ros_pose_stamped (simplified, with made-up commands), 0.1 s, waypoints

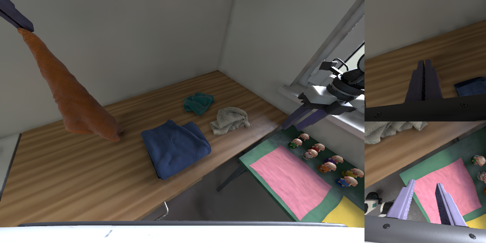R 433 -421 992, 8 3 -100, -12 -99 -4, 43. L 515 385 1285, 54 16 -83, 32 -95 2, 2. Base. Head 0 50. Camera 147 0 1358, 64 0 -77, 0 -100 0
right_pose: {position: {x: 0.4328, y: -0.4212, z: 0.9921}, orientation: {x: -0.997, y: 0.059, z: -0.040, w: 0.016}}
right_gripper: {position: 0.0429}
left_pose: {position: {x: 0.5153, y: 0.3850, z: 1.2853}, orientation: {x: -0.943, y: -0.157, z: -0.290, w: 0.039}}
left_gripper: {position: 0.0023}
base: {forward: 0.0000, left: 0.0000, turn_left: 0.000}
head: {pan: 0.001, tilt: 0.871}

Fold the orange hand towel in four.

right_pose: {position: {x: 0.4320, y: -0.4222, z: 0.9920}, orientation: {x: -0.997, y: 0.063, z: -0.042, w: 0.016}}
left_pose: {position: {x: 0.4953, y: 0.3950, z: 1.3153}, orientation: {x: -0.940, y: -0.117, z: -0.318, w: 0.036}}
left_gripper: {position: 0.0000}
head: {pan: 0.001, tilt: 0.860}
